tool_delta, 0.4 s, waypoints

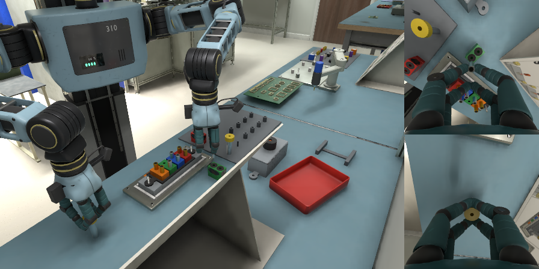R -244 449 397, 0 100 0, 89 0 -46, 0, tips 19 -3 130, 19 4 130, -19 4 130, -19 -2 129. L 1 414 591, 1 100 -1, 11 -1 -99, 6, tips 18 11 130, 19 -12 130, -19 -7 129, -19 5 128. Base. Camera 508, -1 53 85, 100 2 0

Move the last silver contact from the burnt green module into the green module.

R500500500t500504498i500491495m500494497r500506497 L442497459501500499494t500490496i500516493m500509495r500490495 B500500500
